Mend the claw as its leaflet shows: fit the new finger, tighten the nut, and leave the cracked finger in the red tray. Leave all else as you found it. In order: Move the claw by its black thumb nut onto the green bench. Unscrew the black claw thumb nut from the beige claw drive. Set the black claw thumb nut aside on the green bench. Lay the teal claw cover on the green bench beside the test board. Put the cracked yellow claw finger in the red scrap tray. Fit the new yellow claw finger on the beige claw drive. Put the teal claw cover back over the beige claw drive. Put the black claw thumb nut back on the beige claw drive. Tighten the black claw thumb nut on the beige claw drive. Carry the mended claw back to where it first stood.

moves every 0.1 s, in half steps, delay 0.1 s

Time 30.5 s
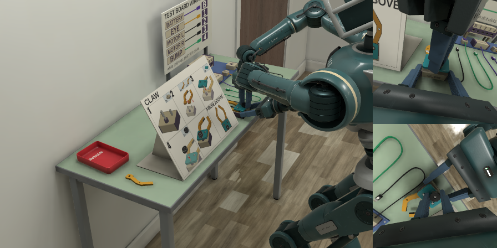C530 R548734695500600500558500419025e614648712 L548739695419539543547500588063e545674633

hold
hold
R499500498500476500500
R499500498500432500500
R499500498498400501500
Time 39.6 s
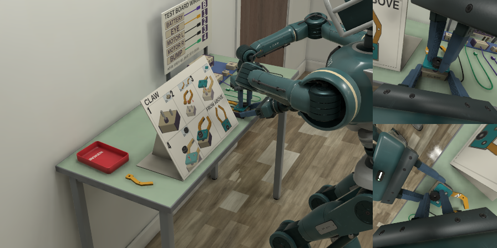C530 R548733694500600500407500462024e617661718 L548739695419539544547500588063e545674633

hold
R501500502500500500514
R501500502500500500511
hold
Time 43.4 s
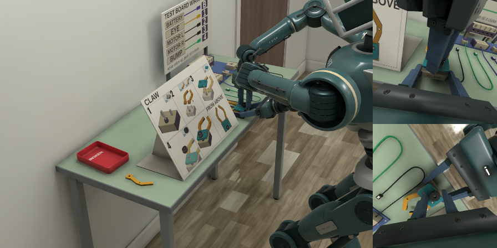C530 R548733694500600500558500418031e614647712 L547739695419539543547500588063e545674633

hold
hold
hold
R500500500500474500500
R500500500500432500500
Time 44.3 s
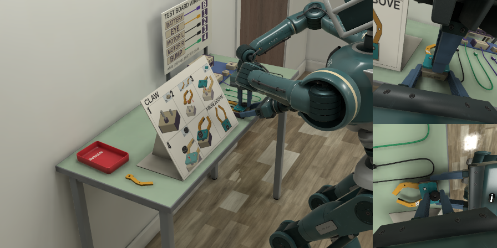C530 R548733694500600500595500467025e615650714 L547739695419539543547500588063e545674633

R500500500500388503500
R500500500498386501500
R500500500500386500500
R500500500500388503500
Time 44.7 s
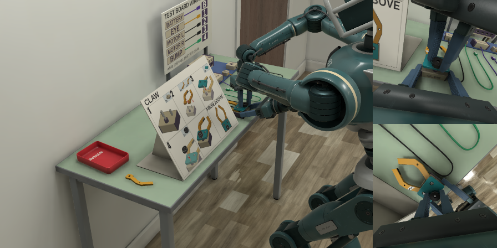C530 R548733694501600500588500547025e616654715 L548739695419539543547501588063e545674633

R500500500500388503500e504506505
R501500502498386501500
R500500500498386501500
R500500500498388501500
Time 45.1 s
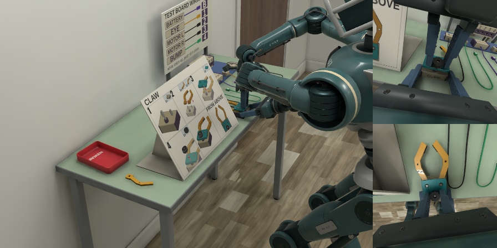C530 R548733694500600500526500596025e616656716 L548739695419539543547501588063e545674633

R501500502498388501500
R501500502498386501500
R501500502500386500500
R501500502500388500500
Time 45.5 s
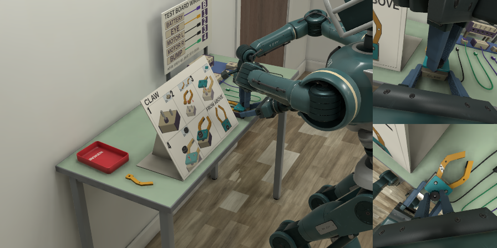C530 R548733694500600500447500585025e617659717 L548739695419539543547501588063e545674633

R501500502500388500500e501504502
R501500502500388500500
R501500502500388500500
R501500502500386500500
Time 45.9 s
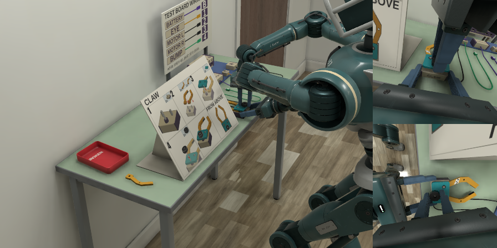C530 R548733694500600500402500520025e617660718 L548739695419539544547500588063e545674633

R501500502500410500500
R500500500500454500500
hold
hold
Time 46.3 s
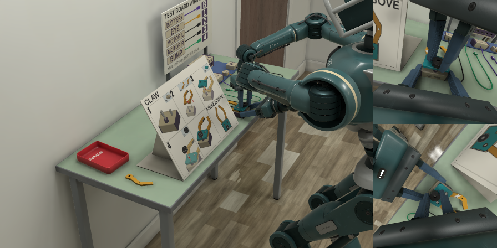C530 R548733694500600500408500460025e617662718 L548739695419539544547500588063e545674633

R501500502500502500515
R501500502500502500510
hold
hold
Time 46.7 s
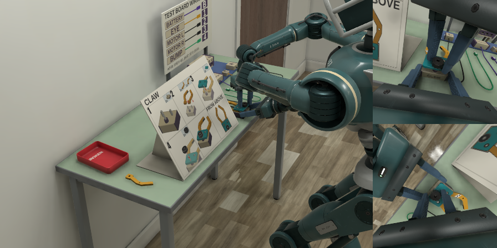C530 R548733695500600500408500461035e618662718 L547739695419539543547500588063e545674633

R499500498500506500500
R499500498500544500500
R500500500500586500500e499492498
R500500500500608500500
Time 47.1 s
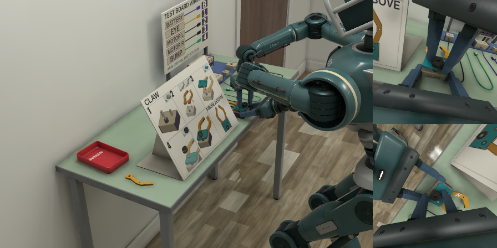C530 R548733694500600500404500472035e617662718 L547739695419539543547500588063e545674633

R500500500500612500500
R500500500500614500500
R500500500500614500500e498488497
R500500500500612500500
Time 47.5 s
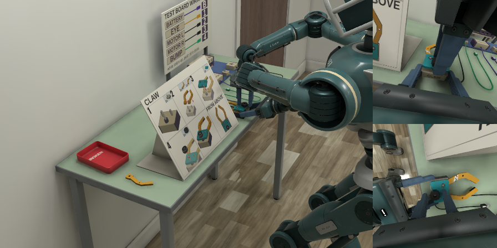C530 R548733695500600500413500550035e617660718 L547739695419539543547500588063e545674633

R500500500500612500500
R500500500499614498500
R500500500499614498500e496488495
R500500500500612500500
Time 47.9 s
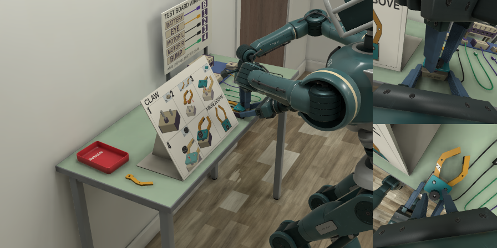C530 R548733694500600500477500597035e617658717 L547739695419539543547500588063e545674633

R500500500500612500500
R500500500500612500500
R500500500500614500500
R502500499500614497500
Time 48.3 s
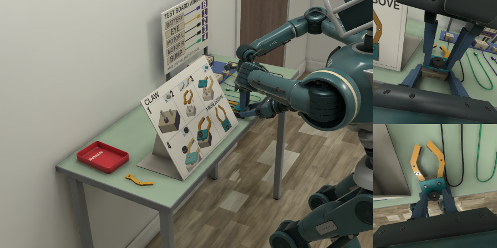C530 R548733695500600500555500583035e616655716 L547739695419539543547500588063e545674633

R500500500500612497500e493484491
R498500501500612500500
R500500500500612500500
R500500500500612500500
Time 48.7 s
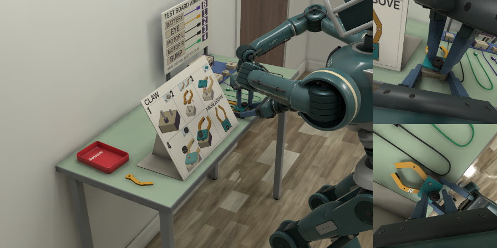C530 R548733694500600500599500517035e616653715 L547739695419539544547500588063e545674633

R499500498500614500500
R500500500499614498500e493480488
R500500500499606498500
R500500500500566500500
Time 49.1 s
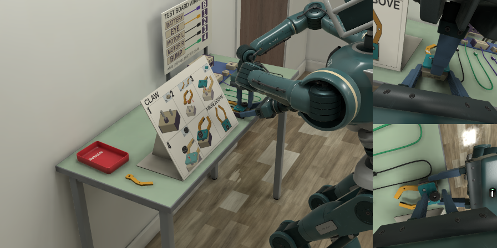C530 R548733694500600500579500439035e615649713 L547739695419539543547500588063e545674633

R502500499500526500500
hold
hold
R500500500500498500465
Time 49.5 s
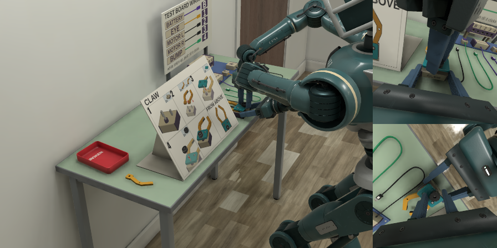C530 R548733694500600500557500418035e614648712 L547739695419539543547500588063e545674633

hold
hold
hold
R500500500500492500500
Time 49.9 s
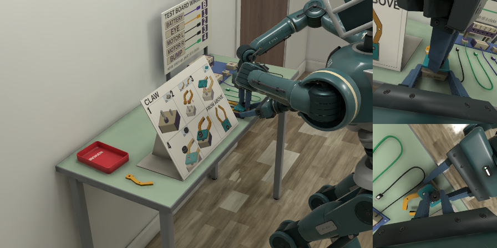C530 R548733694500600500558500419025e614648712 L547739695419539543547500588063e545674633

R500500500500454500500
R500500500500414500500
R500500500500392500500
R500500500500388500500
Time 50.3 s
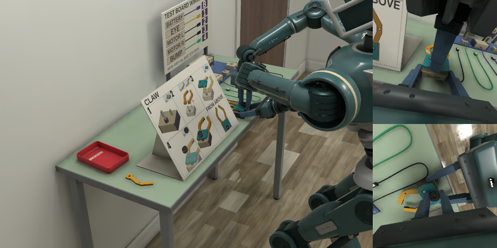C530 R548733694500600500586500449025e615650714 L547739695419539543547500588063e545674633

R500500500501388502500
R500500500501388502500
R500500500500386500500
R500500500498386501500
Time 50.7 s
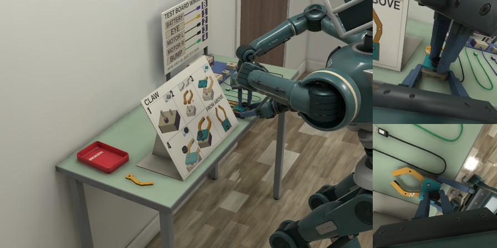C530 R548733694500600500598500517025e615653715 L548739695419538543547500588063e545674633

R500500500498388501500
R500500500500388503500
R500500500500386503500e504506505
R500500500498386501500
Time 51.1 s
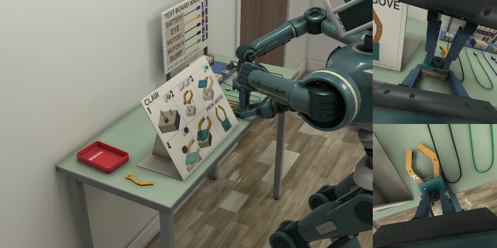C530 R548733694500600500555500584025e616656716 L548739695419539543547501588063e545674633

R501500502500388500500
R501500502500388500500
R501500502498388501500
R501500502498386501500
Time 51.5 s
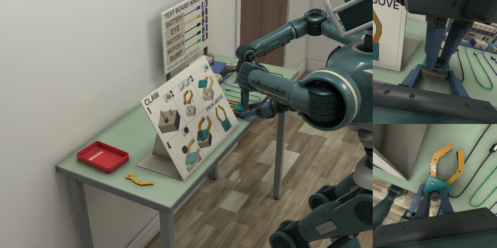C530 R548733694501600500476500597024e616658717 L548739695419539544547500588063e545674633

R501500502498386501500
R501500502500388500500
R501500502500388500500e500500500
R501500502500388500500
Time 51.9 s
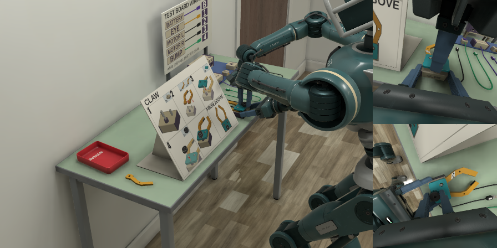C530 R548733694500600500408500540025e617660718 L548739695419539544547500588063e545674633

R501500502500388500500
R501500502500394500500
R501500502500432500500
R500500500500474500500
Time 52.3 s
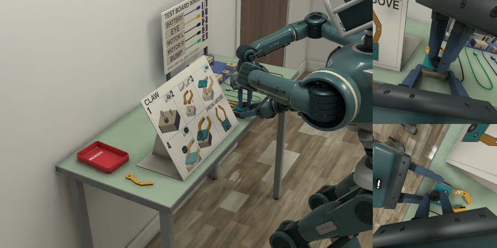C530 R548733694500600500406500465025e617661718 L548739695419539544547500588063e545674633

hold
hold
R501500502500500500514
R501500502500500500511
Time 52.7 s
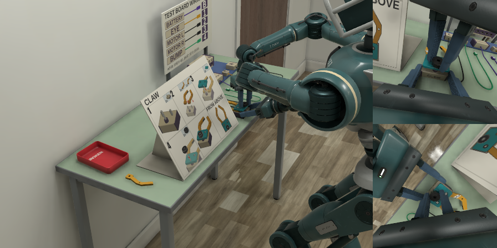C530 R548733694500600500408500460025e617661718 L548739695419539544547500588063e545674633

hold
hold
R499500498500524500500
R499500498500568500500
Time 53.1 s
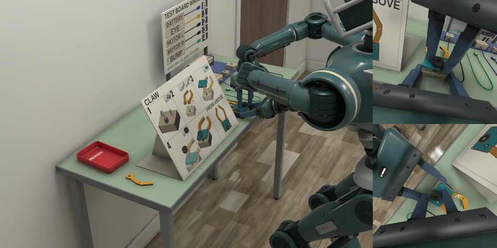C530 R548733694500600500408500462036e618661718 L547739695419539543547500588063e545674633

R500500500500600500500
R500500500500612500500
R500500500500614500500e498486497
R500500500500612500500
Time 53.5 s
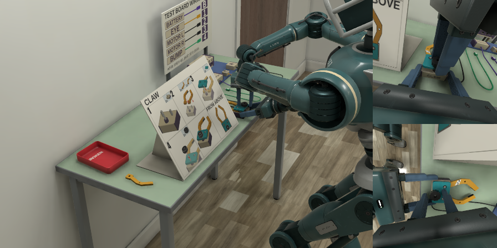C530 R548733694500600500405500531036e617661718 L547739695419539543547500588063e545674633

R500498500500612500500
R500500500499612498500
R500500500499614498500
R500500500500614500500
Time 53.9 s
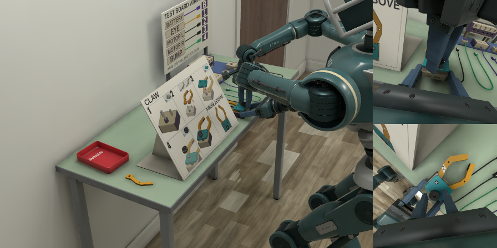C530 R548733694500600500457500590036e617658717 L547739695419539543547500588063e545674633

R500500500502612499500
R500500500500612500500e495482494
R500500500500614500500
R500500500499614498500
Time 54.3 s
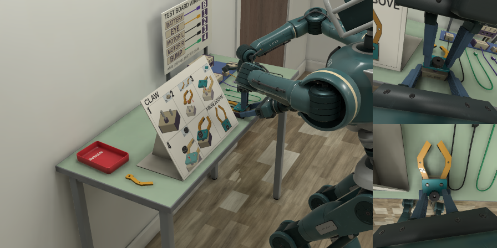C530 R548733695500600500537500593036e617656717 L547739695419539543547500588063e545674633

R500500500499612498500
R500498500500612500500
R500500500502612499500
R499500498499612498500
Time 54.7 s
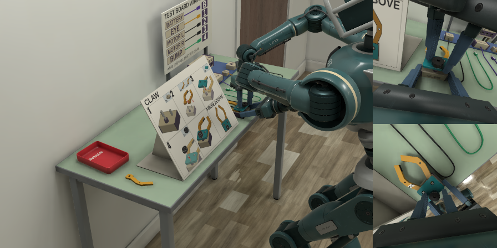C530 R548733694500600500593500536036e616654716 L547739695419539543547500588063e545674633

R499500498500612500500
R501500502500614500500
R500500500499614498500e494480489
R500500500499612498500
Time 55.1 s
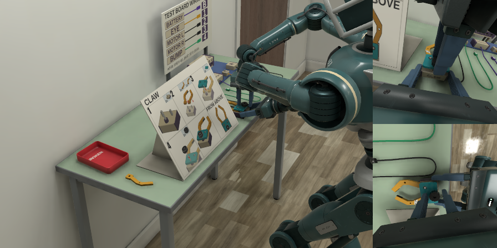C530 R548733694500600500590500456036e615651715 L547739695419539543547500588063e545674633

R500498500502588499500
R500500500500544500500
R500500500500512500500
hold
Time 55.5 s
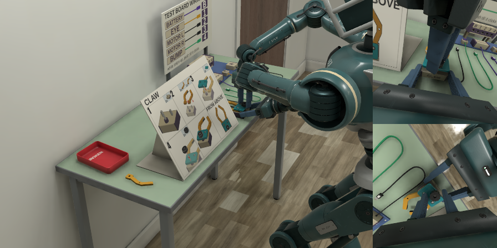C530 R548733694500600500558500419036e614648713 L547739695419539543547500588063e545674633

hold
R500500500500500500465
hold
hold
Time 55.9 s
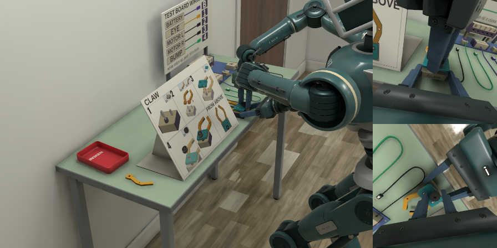C530 R548733694500600500558500418026e614648713 L547739695419539543547500588063e545674633

hold
hold
hold
R500500500500476500500
R500500500500432500500
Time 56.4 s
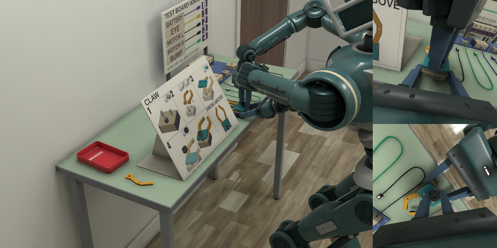C530 R548733694500600500559500419025e614648713 L547739695419539543547500588063e545674633

R500500500500400500500
R500500500500388500500
R500500500500386500500
R500500500498386501500
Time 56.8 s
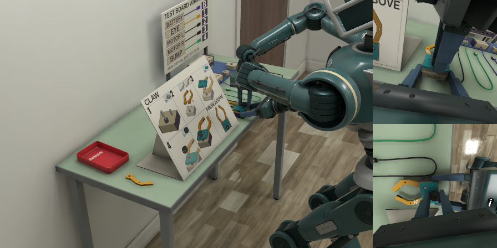C530 R548733694501600500597500477025e615651714 L547739695419539543547500588063e545674633

R500500500498388501500
R500500500500388503500
R500500500500388503500
R500500500498386501500
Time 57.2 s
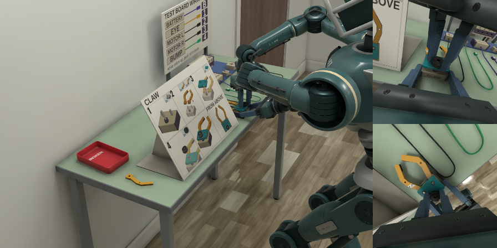C530 R548733694500600500583500555025e616654716 L548739695419539543547501588063e545674633

R500500500500386500500e502508503
R500500500498388501500
R502500499498388501500
R503500500498388501500
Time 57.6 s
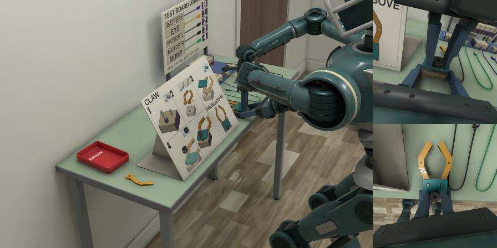C530 R548733694501600500517500599025e616657716 L548739695419539543547501588063e545674633

R501500502498386501500
R501500502498386501500
R501500502500388500500e501504502
R501500502500388500500
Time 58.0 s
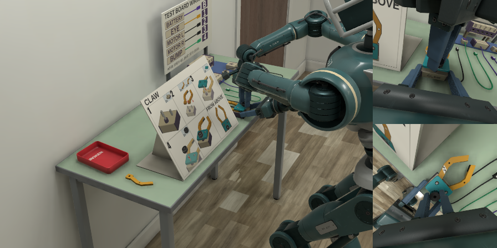C530 R548733694500600500431500573025e617659717 L548739695419539544547500588063e545674633

R501500502500388500500
R501500502500386500500
R501500502500386500500
R501500502500388500500
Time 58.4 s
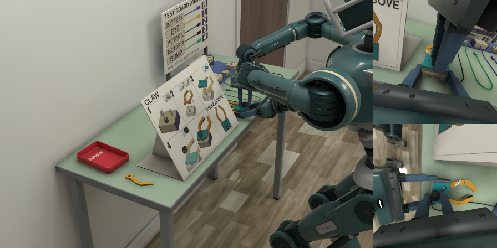C530 R548733694500600500400500510025e617661718 L548739695419539544547500588063e545674633

R501500502500412500500
R501500502500454500500
hold
hold
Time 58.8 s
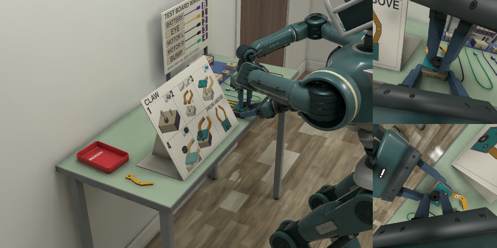C530 R548733694500600500408500460025e618662718 L548739695419539544548500588063e545674633

R500500500500502500514
R500500500500502500510
hold
hold
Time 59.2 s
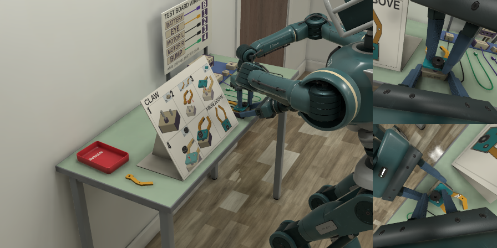C530 R548733694500600500408500460035e618662718 L547739695419539543547500588063e545674633

R500498500500508500500
R500498500500542500500e499492498
R500500500500580500500
R499500498500602500500
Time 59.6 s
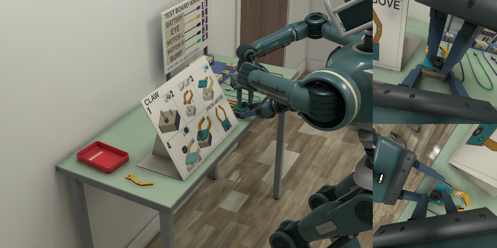C530 R548733694500600500402500480035e618661718 L547739695419539543547500588063e545674633

R500500500500606500500
R500500500500606500500
R500500500500606500500e498486497
R500500500500606500500
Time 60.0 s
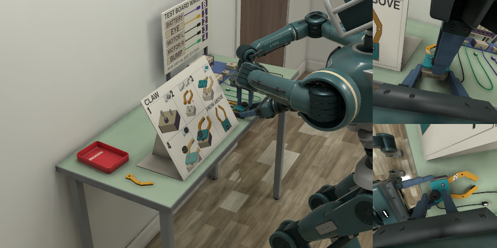C530 R548733694500600500415500553035e617660718 L547739695419539543547500588063e545674633

R500500500500606500500
R500500500500606500500
R500500500499606498500
R500500500499606498500
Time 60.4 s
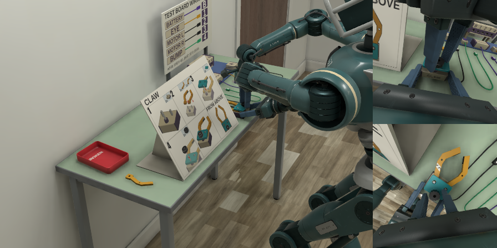C530 R548733694500600500476500597035e617658717 L547739695419539543547500588063e545674633

R500500500500606500500
R500500500500604500500e496486495
R500500500500604500500
R498500501502606499500
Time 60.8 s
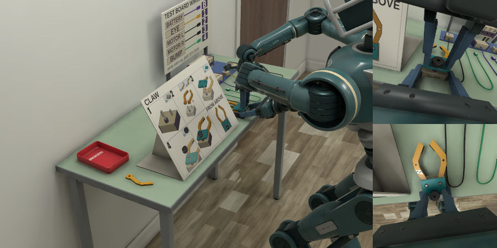C530 R548733694500600500550500587035e617656717 L547739695419539543547500588063e545674633

R500500500499606498500
R500498500499606498500
R500498500500606500500
R499500498502606499500e495480491
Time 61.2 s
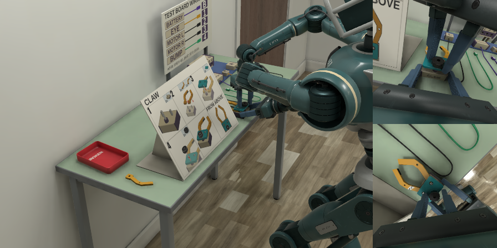C530 R548733695500600500596500527035e616654716 L547739695419539543547500588063e545674633

R500502500500606500500
R500500500500606500500
R502500499499598498500
R500500500499562498500
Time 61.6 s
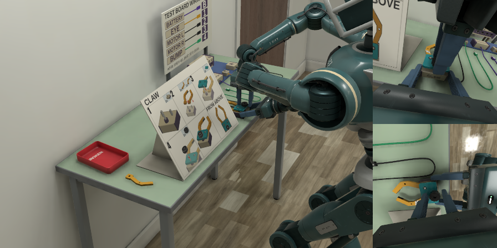C530 R548733694500600500584500446035e615650714 L547739695419539543547500588063e545674633

R498500501500524500500
R500500500
hold
R500500500500500500465
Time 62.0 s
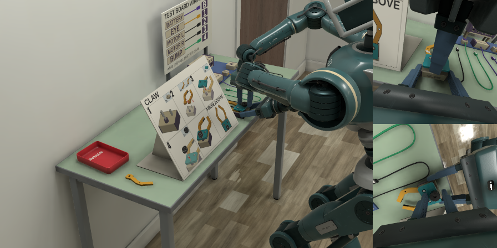C530 R548733694500600500578500437035e615650714 L547739695419539543547500588063e545674633

hold
hold
hold
R500500500500492500500
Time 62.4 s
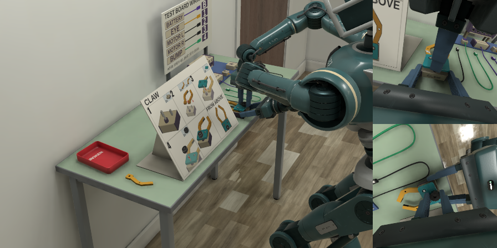C530 R548733694500600500578500437025e615650714 L547739695419539543547500588063e545674633

R500500500500458500500
R500500500500420500500
R500500500500398500500
R500500500500394500500
